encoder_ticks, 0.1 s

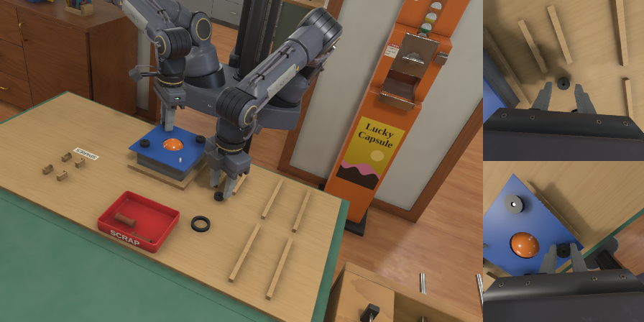R joints 28 50 60 102 -63 76 -73, 459 -140 93, 0 0 -100, -77 -63 0, 23. L joints -13 64 7 57 -27 68 -9, 612 54 52, -1 0 -100, 61 80 0, 40. Torso joints 538. Base. Camera 1283 116 634, -81 -3 -59, -17 97 18
2369,2614,2735,3207,1329,2913,1219,23,1903,2771,2123,2692,1738,2827,1943,40,538,0,0,2048

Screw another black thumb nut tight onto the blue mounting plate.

2337,2583,2678,3203,1366,2878,1534,0,1903,2772,2123,2691,1738,2828,1942,41,537,0,0,2048
